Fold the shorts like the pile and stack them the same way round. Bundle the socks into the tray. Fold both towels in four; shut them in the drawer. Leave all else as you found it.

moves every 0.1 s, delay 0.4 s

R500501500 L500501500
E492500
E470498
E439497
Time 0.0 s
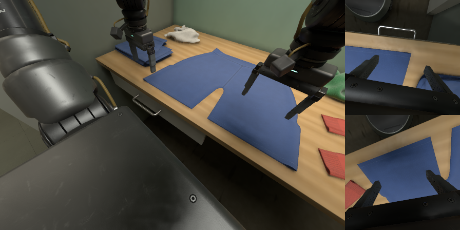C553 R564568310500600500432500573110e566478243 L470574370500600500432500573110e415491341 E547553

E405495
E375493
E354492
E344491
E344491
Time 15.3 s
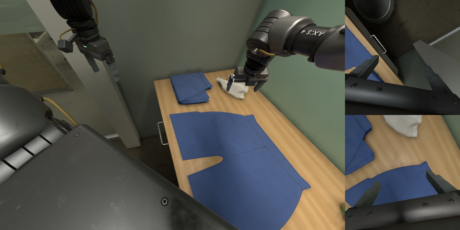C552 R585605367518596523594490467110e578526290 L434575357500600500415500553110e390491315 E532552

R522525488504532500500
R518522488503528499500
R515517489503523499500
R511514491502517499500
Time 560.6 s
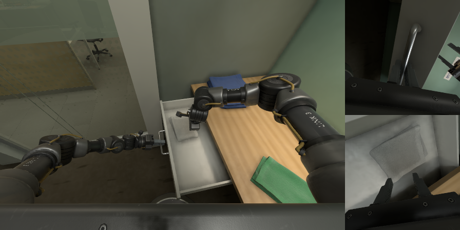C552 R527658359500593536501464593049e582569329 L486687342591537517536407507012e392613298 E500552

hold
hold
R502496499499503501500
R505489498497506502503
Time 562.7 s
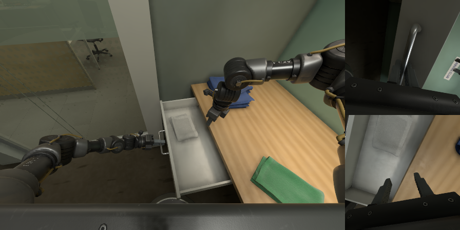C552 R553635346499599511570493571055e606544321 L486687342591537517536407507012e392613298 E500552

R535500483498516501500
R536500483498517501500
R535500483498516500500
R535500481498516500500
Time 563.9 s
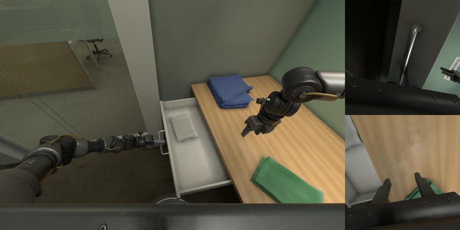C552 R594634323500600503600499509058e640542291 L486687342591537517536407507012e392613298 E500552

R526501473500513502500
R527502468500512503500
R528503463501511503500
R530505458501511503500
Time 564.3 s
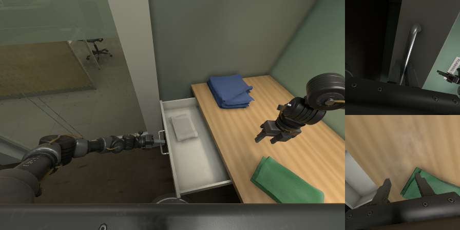C552 R606633313500600501599501486058e649545276 L485687342591537517536407507012e391613298 E500552

R530506456501511503500
R529507454501511503500
R529508453502511503500e498521425
R528509453501511503500e493508428
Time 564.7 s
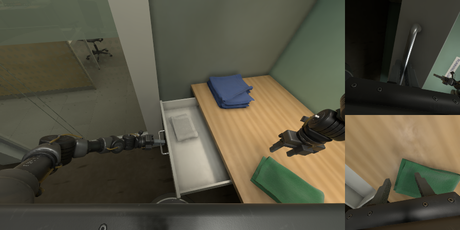C552 R617634299495600503595505470058e657552252 L485687342591537517536407507012e391613298 E500552

R527510455501511503500e489496434
R525511458501511503500e487489443
R522512462502511503500e486485450
R519513468502511502500e487485460
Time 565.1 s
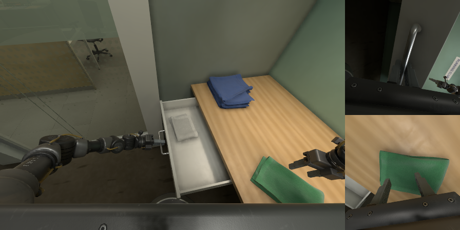C552 R629637280491599506589511456058e657560222 L485687342591537517536407507012e391613298 E500552

R516514474502511502500
R511516481501511503500
R506517488501510503500
R503520495501506502500
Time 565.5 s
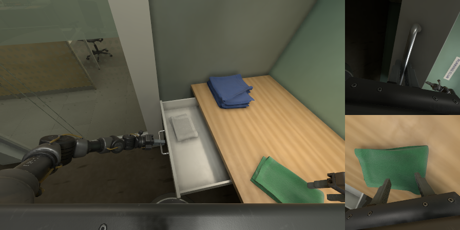C552 R638641264488599510581515443058e651554201 L486687342591537517536407507012e392613298 E500552

R501521498
R500514500
R500506500
hold
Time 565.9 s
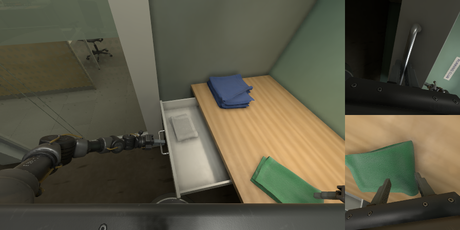C552 R642648258486598513572519433058e648555194 L485687342591537517536407507012e392613298 E500552

hold
hold
hold
hold
R499501502
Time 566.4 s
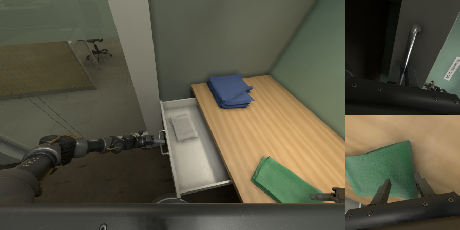C552 R642652258486598513572519433058e648556195 L486687342591537517536407507012e392613298 E500552

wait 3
R501502499
R502510496
R503518494
R503522495
R501520498
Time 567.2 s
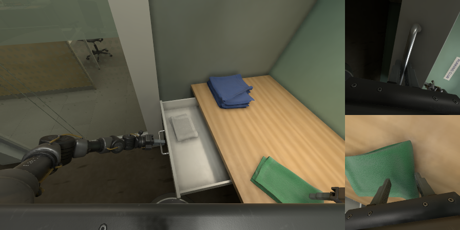C552 R641652259486598513572519433058e649556195 L486687342591537517536407507012e392613298 E500552

R500516500
R499513500
R500509501
R500505500
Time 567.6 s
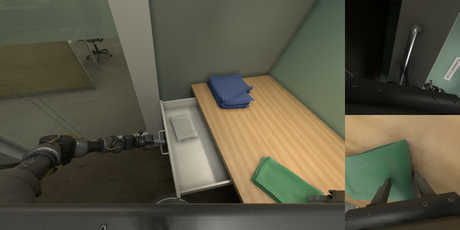C552 R642658257486598513572519433058e649558196 L485687342591537517537407507012e391613298 E500552

R500504500
hold
R500503500
hold
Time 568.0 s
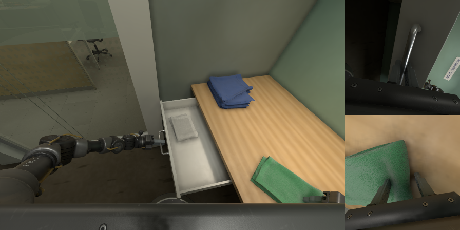C552 R643662257486598513572519433058e650559198 L486687342591537517536407507012e392613298 E500552

hold
R500503500500500500494
R499503501
R498503502501500501489
R498503502502500502500
R498503501502500502493
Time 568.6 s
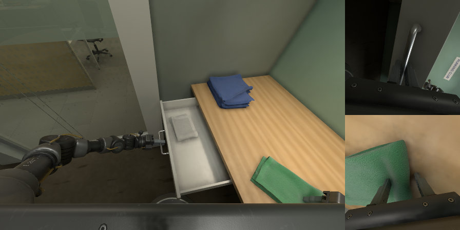C552 R643662257486598513572519433058e650559198 L486687342591537517536407507012e392613298 E500552

R497503502502500502500
R498502502501500502495
R497502502502500503500
R498503502502500503495
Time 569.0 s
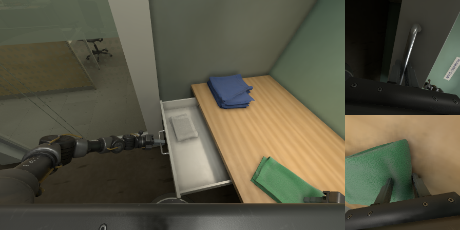C552 R642662258484597516571522434040e649559197 L486687342591537517536407507012e392613298 E500552

R498503502502500503500
R497502502503500503493
R497502503503500504500
R498502502503500504494
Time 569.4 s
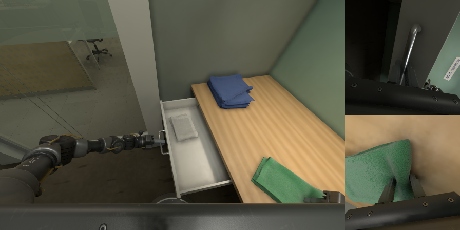C552 R641662259481596518571527434032e649560196 L486687342591537517536407507012e392613298 E500552

R498502502
R498502502501501501493
R497502503
R498502502500500500493
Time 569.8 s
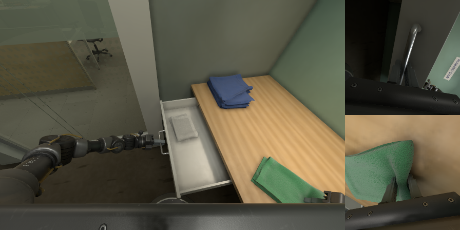C552 R640662260476594522569533436021e648560195 L486687342591537517536407507012e392613298 E500552

R498502502
R499503501500500500493
hold
R500503500500500500494
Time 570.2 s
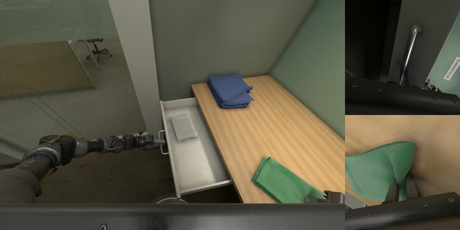C552 R639661260475594524568534436014e648560194 L486687342591537517536407507012e392613298 E500552

R499503500499500500494
R499503500499500500494
hold
hold
hold
